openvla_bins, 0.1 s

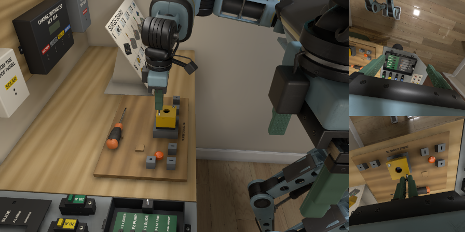R -43 -34 761, -4 78 62, -6 62 -78, 8. L 137 51 307, -2 79 62, -1 62 -79, 110. Base. Camera 578, 2 -79 -62

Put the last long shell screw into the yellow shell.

128 129 129 128 128 128 0 128 128 128 128 128 128 255 128 128 128
